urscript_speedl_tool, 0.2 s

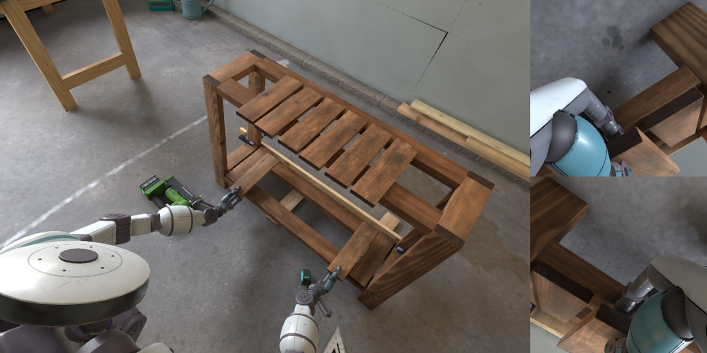R 432 1407 494, 63 -31 71, 21 95 23, 14, tips 22 40 153, 31 73 154, 6 74 154. L -65 1408 935, 63 -32 71, -22 -95 -24, 14, tips 22 -39 153, 29 -72 154, 5 -74 153. Base. Camera 1585, 5 80 59, 100 -6 0

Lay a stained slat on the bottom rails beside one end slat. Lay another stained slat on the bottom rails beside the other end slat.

speedl(in_tool([-0.001, 0.001, -0.001, 0.00, 0.00, 0.00]), a=5) # right
rq_move(255) # right
set_thumb([0.000, 0.000, 0.000]) # right
set_index([0.000, 0.000, 0.000]) # right
set_middle([0.000, 0.000, 0.000]) # right
speedl(in_tool([-0.003, 0.003, -0.002, -0.02, 0.00, 0.00]), a=5) # left
rq_move(255) # left
set_thumb([0.000, 0.000, 0.000]) # left
set_index([0.000, 0.000, 0.000]) # left
set_middle([0.000, 0.000, 0.000]) # left
set_base([0.000, 0.000, 0.00])
